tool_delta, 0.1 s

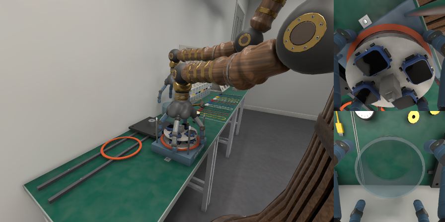R 52 279 992, 0 100 0, -98 0 -21, 183, tips 0 -101 179, 101 0 179, 0 102 179, -101 0 179. L 63 346 608, 0 100 -1, 95 0 -32, 175, tips 0 98 179, 98 1 179, 0 -96 180, -96 1 180. Camera 1205, 0 34 94, 100 -1 0

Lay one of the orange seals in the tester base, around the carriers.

R500501507500500500501t500500500i499500500m500500500r501500500 L500500500500500500485t500495501i488500502m500509501r511500501
